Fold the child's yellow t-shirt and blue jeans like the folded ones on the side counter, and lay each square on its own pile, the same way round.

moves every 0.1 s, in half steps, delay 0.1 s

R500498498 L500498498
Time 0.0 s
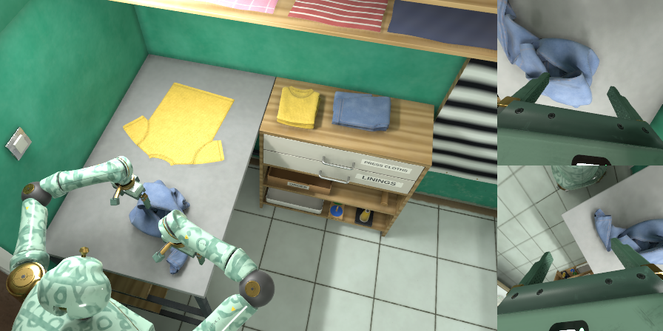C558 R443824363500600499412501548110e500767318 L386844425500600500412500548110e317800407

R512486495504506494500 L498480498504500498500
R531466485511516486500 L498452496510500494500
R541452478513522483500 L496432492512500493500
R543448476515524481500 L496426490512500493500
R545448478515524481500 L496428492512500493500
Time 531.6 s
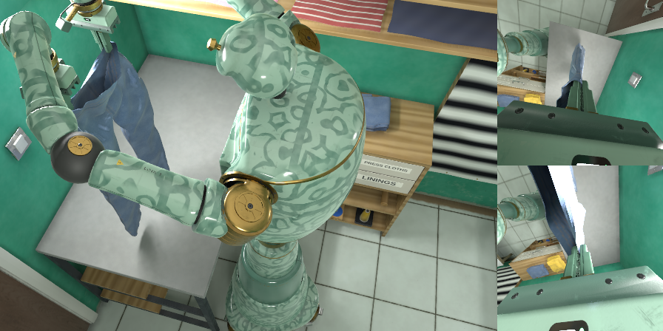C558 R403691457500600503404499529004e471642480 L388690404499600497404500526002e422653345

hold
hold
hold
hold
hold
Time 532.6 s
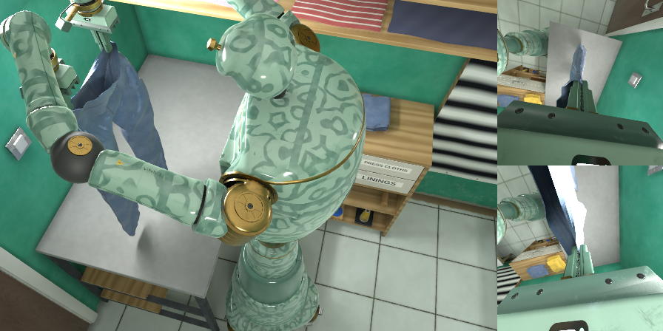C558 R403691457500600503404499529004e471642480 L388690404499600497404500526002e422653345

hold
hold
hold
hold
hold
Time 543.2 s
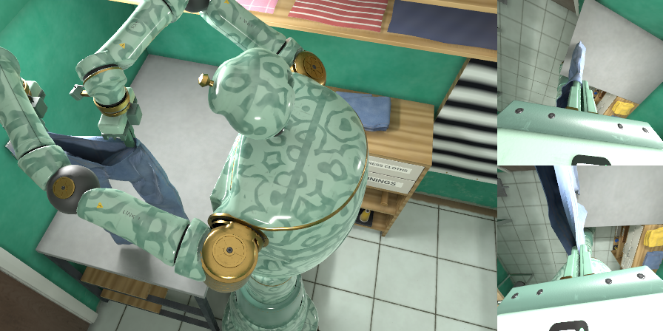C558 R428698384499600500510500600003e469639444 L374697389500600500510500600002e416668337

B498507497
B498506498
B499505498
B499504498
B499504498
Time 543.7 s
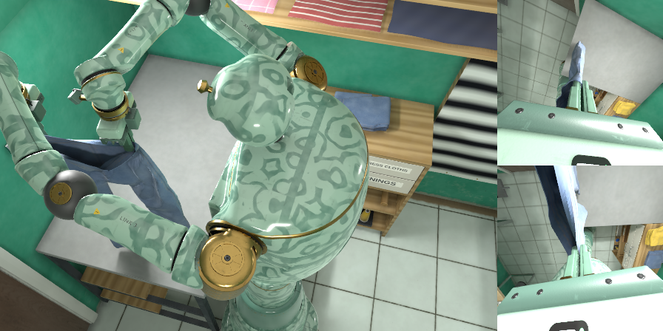C558 R428698382499600500510500599003e469639441 L374697387500600500511500599002e415668334

B500503499
hold
hold
hold
hold
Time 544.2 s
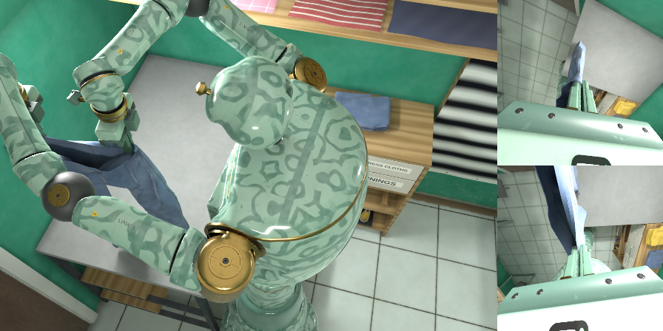C558 R427698381499600500511500599003e469639440 L374697387500600500511500599002e415668334

hold
hold
R502498498500500500500
L502498500
L502498500
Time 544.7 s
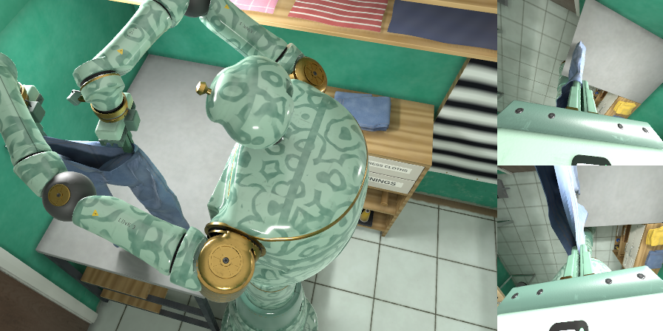C558 R427698381499600500511500599003e469639440 L374697387500600500511500599002e415668334

hold
hold
hold
hold
hold
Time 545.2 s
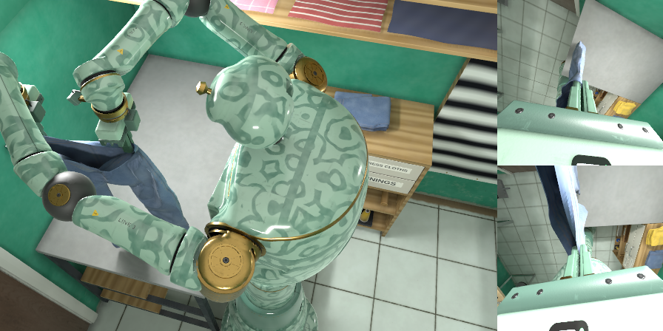C558 R427698381499600500511500599003e469639440 L374697387500600500511500599002e415668334

hold
hold
R502498500
hold
hold
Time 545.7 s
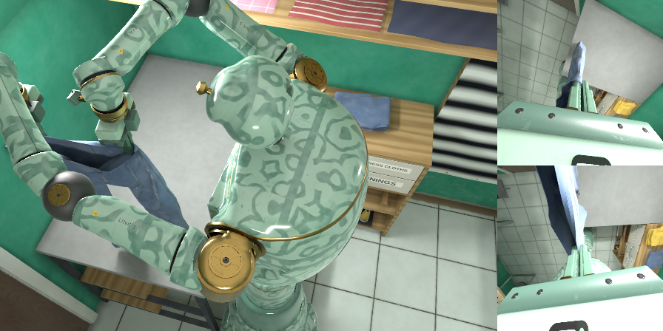C558 R427698381499600500511500599003e469639440 L374697387500600500511500599002e415669334

hold
L502498500
hold
hold
hold
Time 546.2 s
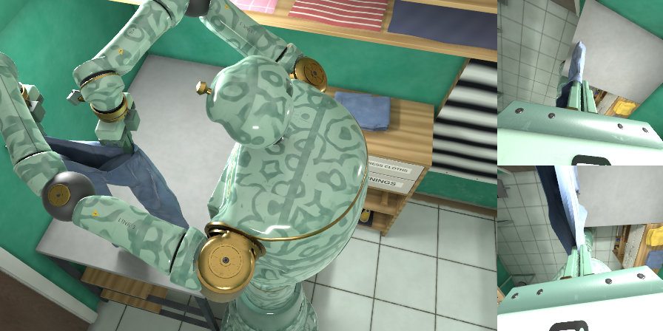C558 R427698381499600500510500599003e469639440 L374697387500600500510500599002e415669334

hold
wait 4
B497501499
B487504495
B474507491
B466510488
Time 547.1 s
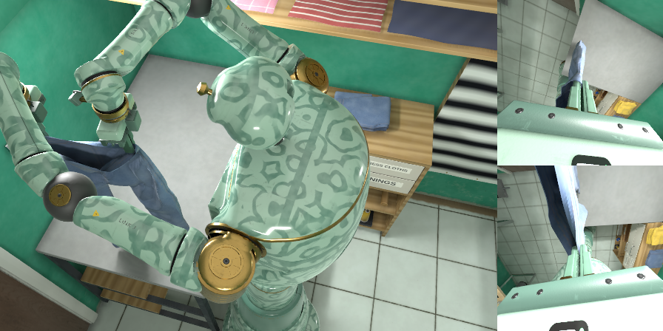C558 R430698380500600499512501599003e475639438 L377698387501600499512501599002e419668332

B467510488
B475508491
B488504495
B497504498
B500509497
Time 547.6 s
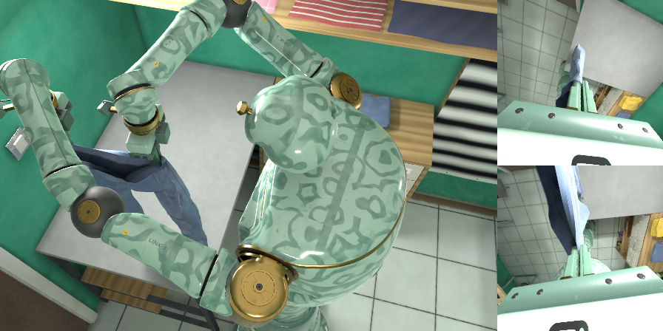C558 R443697373499600500515500599003e486639431 L390696381499600500515500599002e427669327

B498516495
B496523492
B494530491
R509496486 B493536489
B493539487
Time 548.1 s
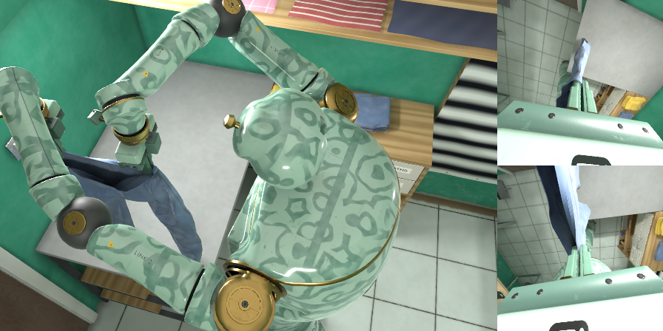C558 R440697362499600500518500598003e485639419 L387696372499600500518500598002e423668316

B493542486
B492544486
B492545485
B492545485
B492544486
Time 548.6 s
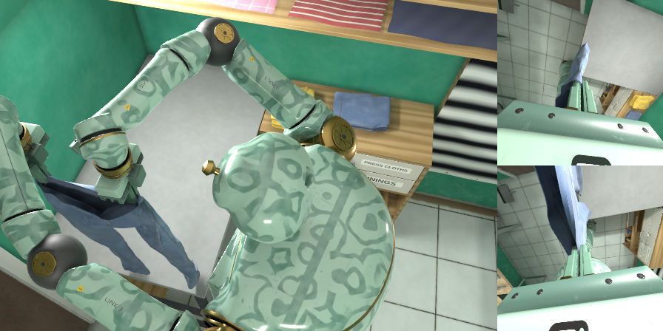C558 R434698344499600500523500597003e483639397 L382697357500600500523500597002e416668299

B492541487
B493538488
B494534489
B495528490
B496522492
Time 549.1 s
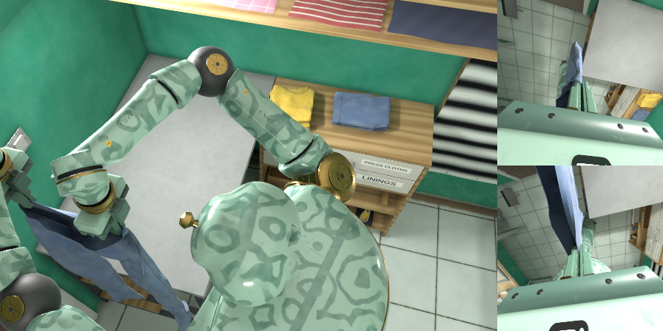C558 R429698328499600500527500596003e481639380 L377697343500600500527500596002e409669284

B497516495
B499509498
hold
hold
hold
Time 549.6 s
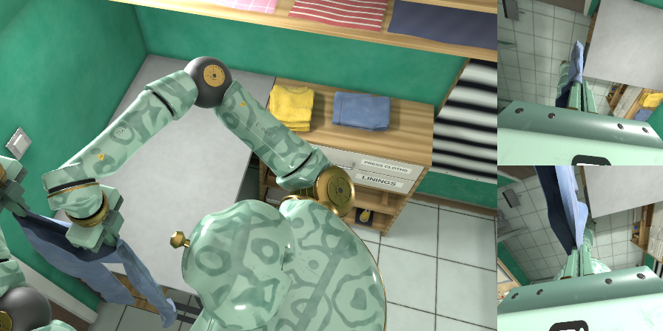C558 R428698325499600500528500596003e480639376 L376697341500600500528500596002e407669281

hold
hold
hold
hold
hold
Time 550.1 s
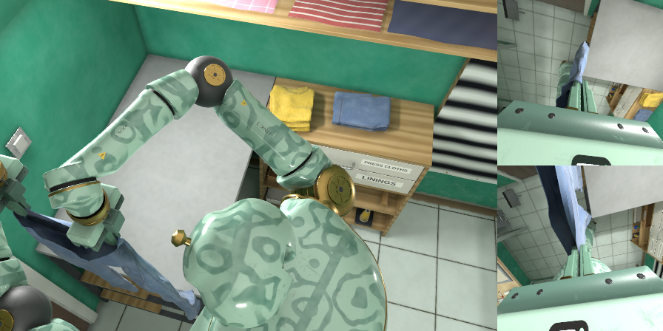C558 R428698325499600500528500596003e480639376 L376697340500600500528500596002e407668281

hold
hold
R502498498 L502498498
R502500498
R502504498 L500504498
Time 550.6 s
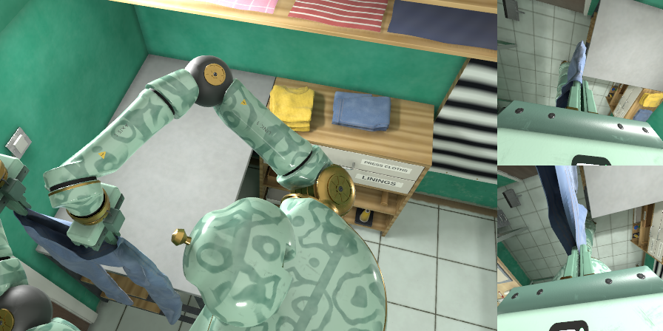C558 R428698325499600500528500596003e480639376 L377697341500600500528500596002e407669281

R502510500e500512500 L502512500e500512500
R502516500e500522500 L502518500e502518502
R502522500e500528500 L502522500e502524502
R502528498e500530500 L500526500e500528500
R502536498e500536500 L500534498e500536500
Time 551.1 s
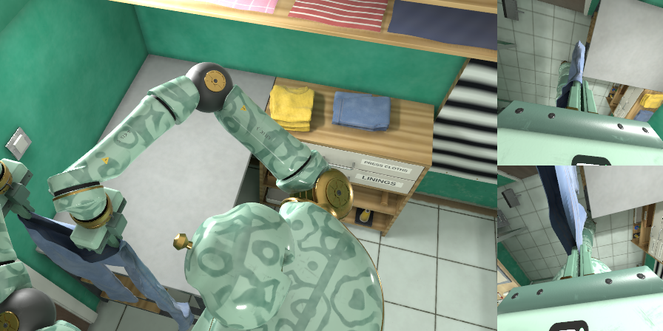C558 R428704325499600500528500596003e479645376 L377703341500600500528500596002e407674281

R502542498e500542500 L500542498e498542498
R502546500e498546502 L502548500e496546498
R502550500e496548504 L502550500e494548498
R502546500e498544502 L502544500e496546498
R502540500e498540500 L500540500e498542500
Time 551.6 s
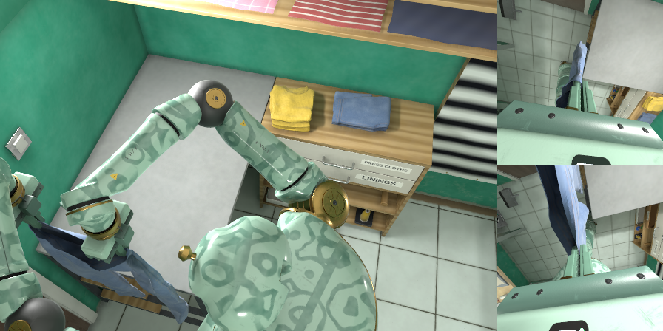C558 R428717325499600500528500596003e479658377 L377716341500600500528500596002e406687280

R502538498e498540502 L500538498e498538500
R502534498e498540500 L502536498e498536500
R502536498e500540500 L502536500e498538500
R502538500e500540500 L502538500e498540500
R502542500e498542502 L500542500e496542500
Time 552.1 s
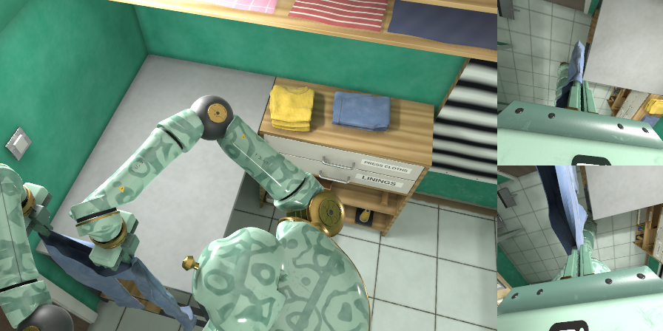C558 R428728325499600500528500596003e479669377 L377727341500600500528500596002e405698280

R502538500e498540502 L500538498e496540500
R502540498e498540502 L500540498e496542498
R502540498e498542502 L502540498e496540498
R502540498e498544502 L502542500e496542500
R502542500e498544502 L500542500e496544500
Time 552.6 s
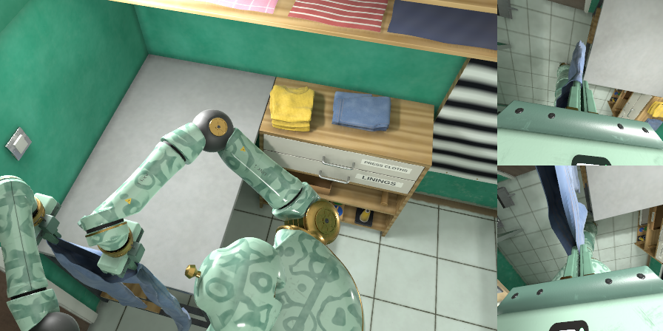C558 R428739325499600500528500596003e478681378 L376739341500600500528500596002e404709279

R502542500e498544502 L500540500e496542500
R502542500e496544504 L500542500e494544498
R502540498e496542504 L502540498e494542498
R502538498e496542502 L502540498e494540498
R502540498e496544504 L500540500e494540498
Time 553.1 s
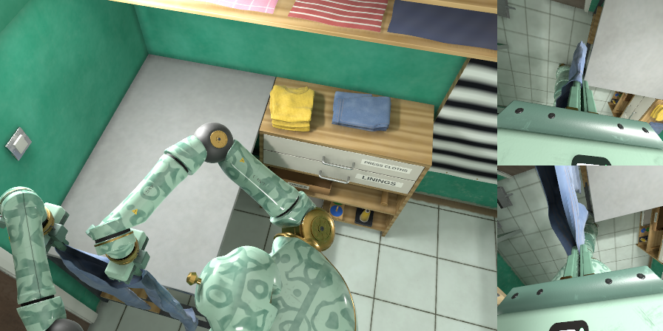C558 R428751325499600500528500596003e477692378 L376751341500600500528500596002e402721278

R502546500e494546504 L500544500e492544498
R500542500e496542504 L500542500e492542498
R502542500e496542504 L500542498e492542498
R502542498e494544506 L502542498e490544498
R502540498e494542506 L502540500e492540498
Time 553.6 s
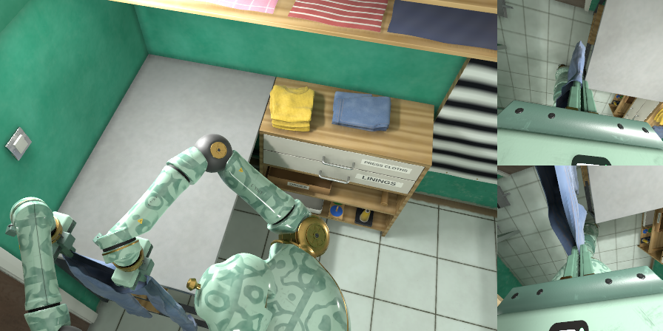C558 R428764325499600500528500596003e475705380 L376763341500600500528500596002e400733277

R502536500e496538504 L500536500e492536500
R502536500e496540504 L500538498e490538498
R502542498e494544506 L502542498e488542497
R502544498e492544506 L502542500e490542498
R502540500e492542506 L500540500e490538498
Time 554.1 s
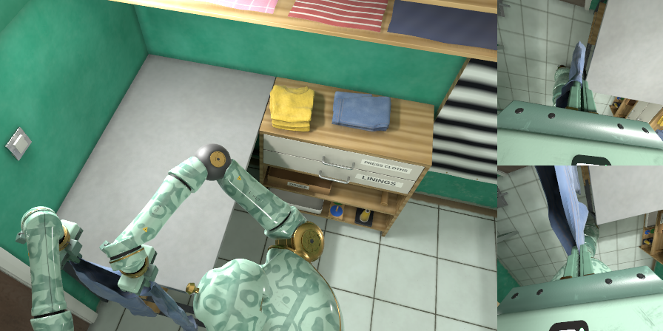C558 R428775325499600500528500596003e474716381 L376774341500600500528500596002e397744276

R502536500e494540506 L500538498e490536498
R502538500e492540506 L502538498e488536497
R502536498e492538506 L502534500e490534498
R502532498e494536504 L500532500e490530500
R502538500e492540506 L500538498e488536497
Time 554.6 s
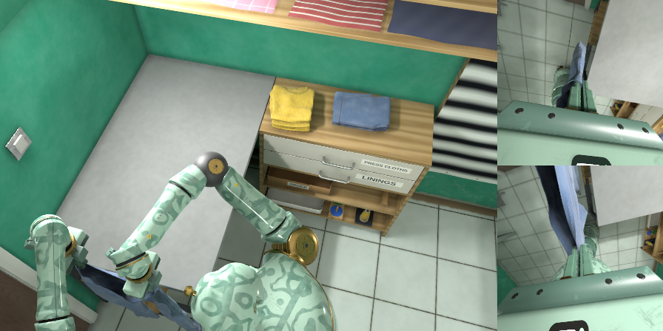C558 R428785325499600500528500596003e472727383 L376785341500600500528500596002e394754275

R502536500e492540506 L502538498e488536497
R502534498e492538506 L502536500e488534497
R502534498e492538506 L502534498e488532497
R502530498e492536506 L502528498e490528498
R502524498e494532504 L502522498e492522500
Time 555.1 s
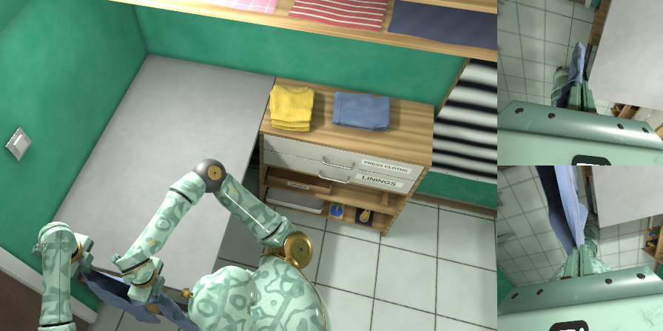C558 R428795325499600500528500596003e469737384 L376795341499600500528500596002e390763274

R502516500e496522504 L502514498e494514500
R504510500e498514502 L502510498e496508500
hold
hold
hold
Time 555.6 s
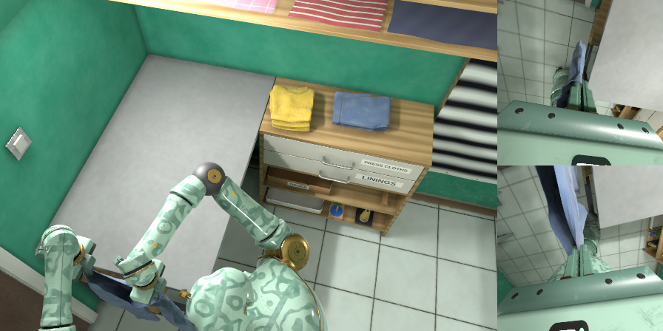C558 R428798325499600500528500596003e469740385 L377797341500600500528500596002e389765273

hold
hold
hold
L502498500
hold
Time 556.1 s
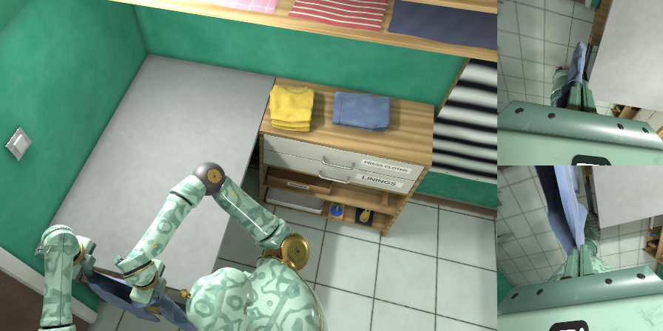C558 R428798325499600500528500596003e469741385 L377797341500600500528500596002e389765273

hold
hold
hold
hold
hold
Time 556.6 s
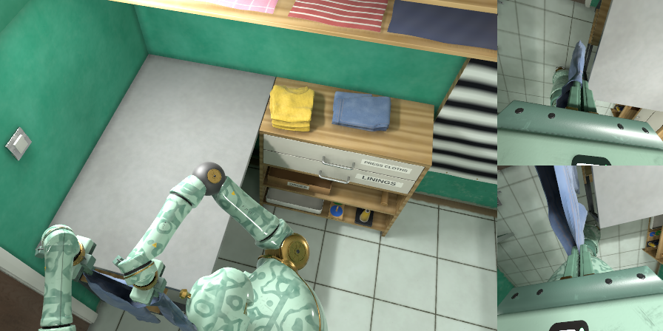C558 R428798325499600500528500596003e469741385 L377797341500600500528500596002e389765273

hold
hold
R502498498
hold
hold
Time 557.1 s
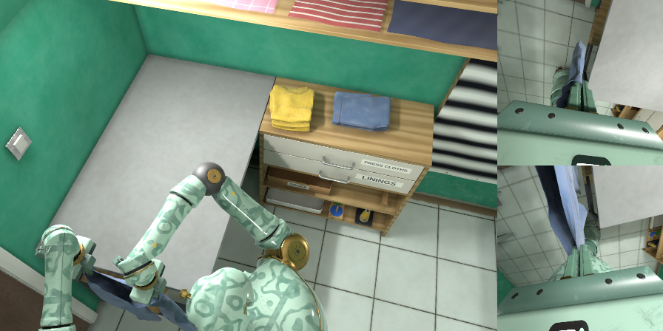C558 R428798325499600500528500596003e469741385 L377797341500600500528500596002e389765273

hold
hold
hold
hold
hold
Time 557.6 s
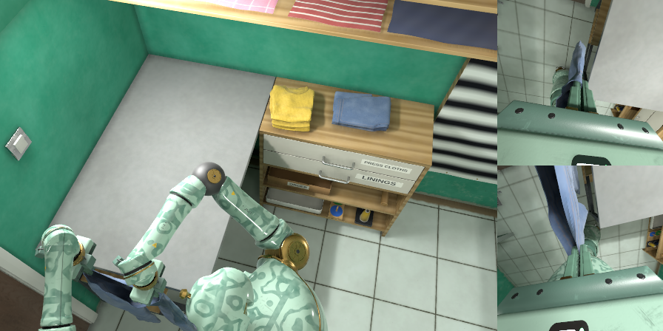C558 R428798325499600500528500596003e469741385 L377797341500600500528500596002e389765273

hold
hold
hold
hold
hold
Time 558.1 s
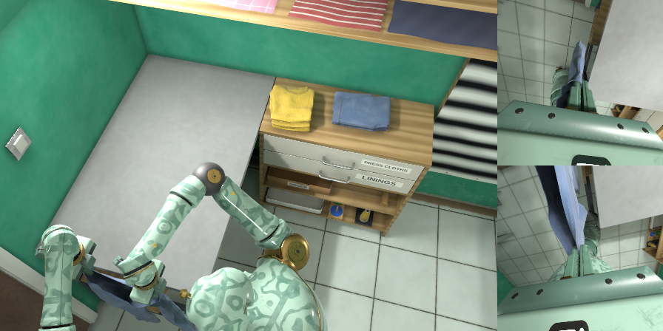C558 R428798325499600500528500596003e469741385 L377797341500600500528500596002e389765273

hold
hold
hold
hold
hold
hold
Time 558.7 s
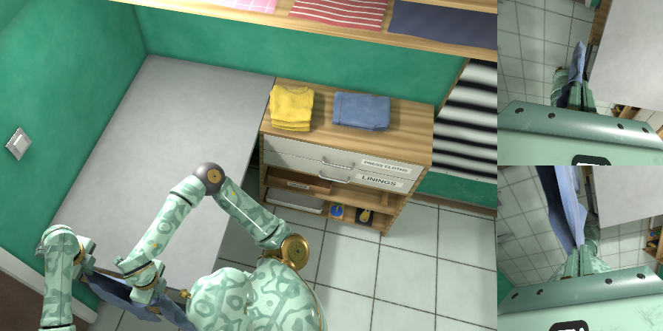C558 R428798325499600500528500596003e469741385 L377797341500600500528500596002e389765273

hold
hold
hold
hold
hold
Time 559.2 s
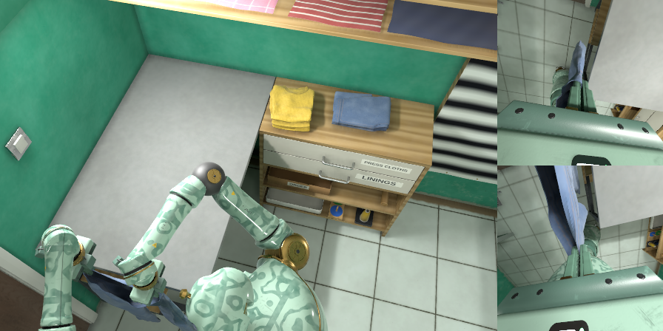C558 R428798325499600500528500596003e469741385 L377797341500600500528500596002e389765273

hold
R490522506498500500500 L488522503496500502500
R475548511494500502500 L476548509494500502500
R469558515492500502500 L469560515494500502500
R469556515492500502500 L469556515494500504500
R473554513494500504500 L471554513494500504500
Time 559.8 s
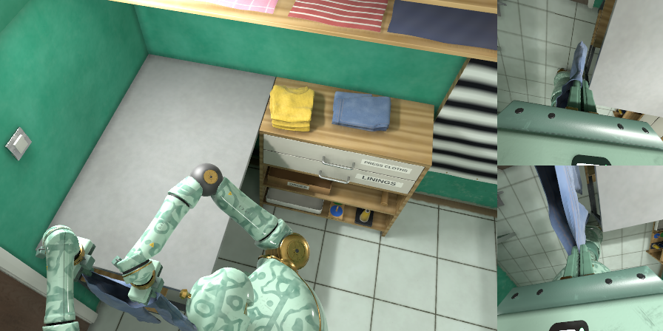C558 R423808328499600496528504596003e465749389 L371807343499600496528504596002e390773279

R473554513494500504500 L471554511494500504500
R471554513492500502500 L471554513494500504500
R471556513492500502500 L469556513494500504500
R471556513494500504500 L469556513494500504500
R473550511494500504500 L473550513494500504500
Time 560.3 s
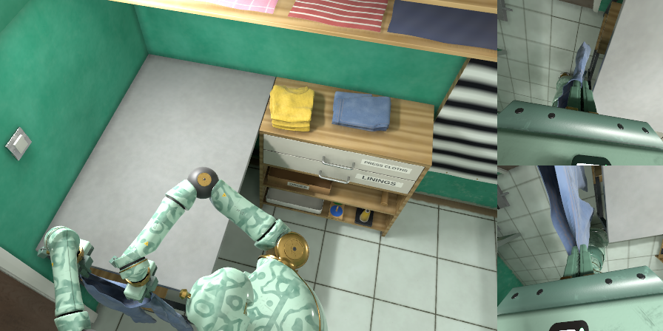C558 R415824331497599489527511596003e462760392 L363823346497599489528511595002e394782288

R486530507 L486530507
L496510502
L500496498500500502500
R502496498
hold
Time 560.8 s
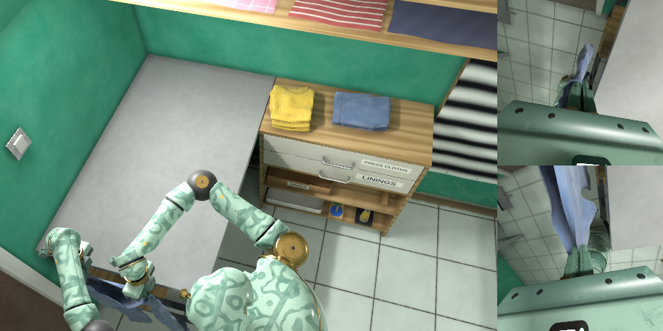C558 R412829332496599487527513595003e461764393 L360829347496599487527514595002e396783292

hold
B501497500
R502498498 B502492500
L502498502 B504485500
B506477500
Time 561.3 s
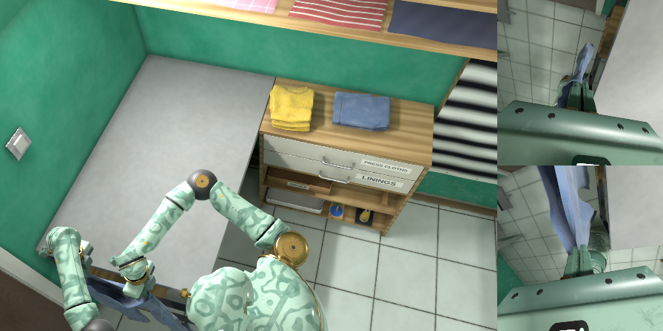C558 R412830334496599487527513595003e462764396 L360829349496599487527514595002e397783295

B508470500
B510464500
B512458500
B513454501
B514449501
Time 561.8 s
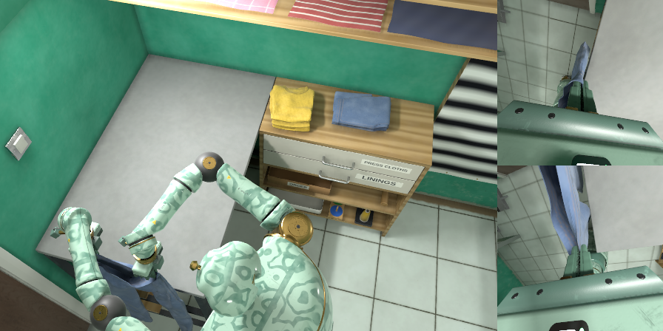C558 R418830354496599487527513595003e468764417 L366829369496599487527514595002e403784316

B516444500
B517439500
B517436500
B518434500
B519432501
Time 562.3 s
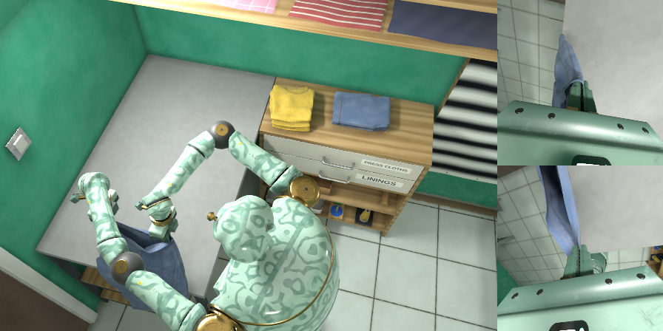C558 R427830386496599487527514595003e478764450 L375829401496599486527514595002e413784349

B519431501
B519430500
B519431500
B519432500
B519434500
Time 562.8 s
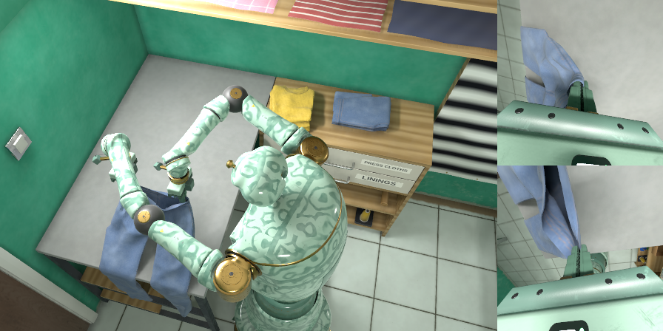C558 R438830423496599487527514595003e488764488 L386829438496599486527514595002e423783386

B517437500
B516440501
B515444501
B515448500
B513454500
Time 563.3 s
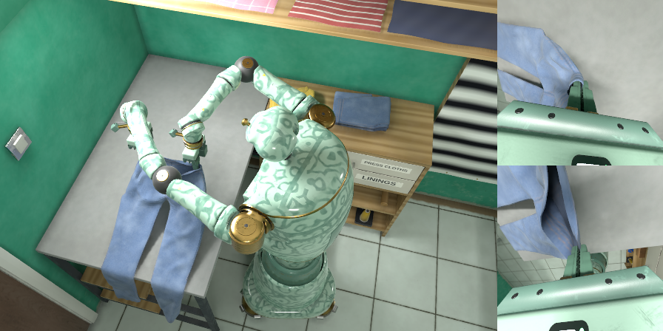C558 R447829456496599487527514595003e497764520 L395829471496599486527514595002e432783418

B511459500
B510465500
B508472500
B506478500
B504485500
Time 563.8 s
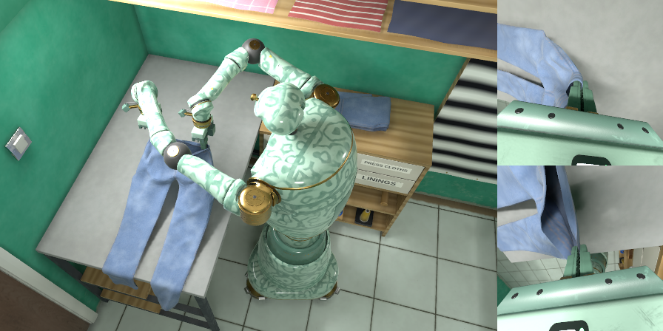C558 R452830476496599487527514595003e502764538 L400829491496599486527514595002e437783436

B502492500
hold
hold
hold
hold
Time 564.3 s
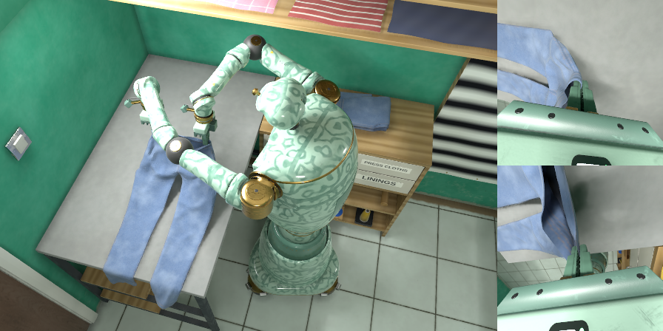C558 R453830478496599487527513595003e502764539 L401829493496599487527514595002e438783438

hold
hold
hold
hold
hold
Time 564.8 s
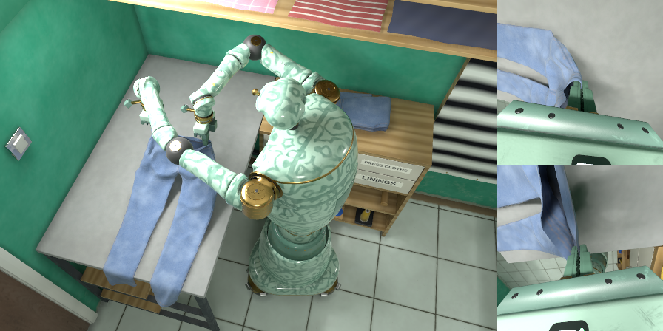C558 R453830479496599487527514595003e502764539 L401829493496599486527514595002e438783438

hold
hold
hold
hold
hold
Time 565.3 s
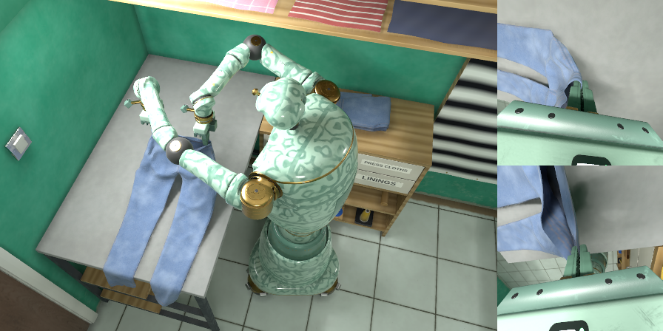C558 R453830479496599487527514595003e502764539 L401829493496599486527514595002e438783438

hold
hold
hold
hold
hold
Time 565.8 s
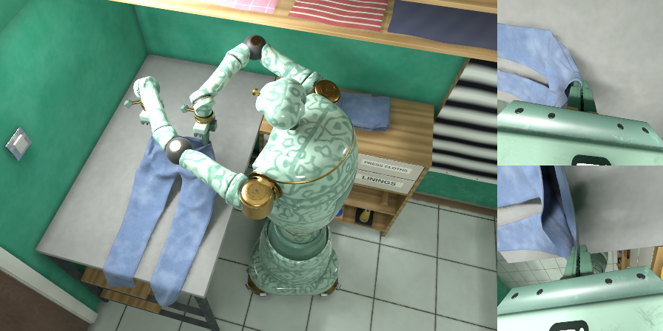C558 R453830479496599487527514595003e502764539 L401829493496599486527514595002e438783438

hold
hold
hold
hold
hold
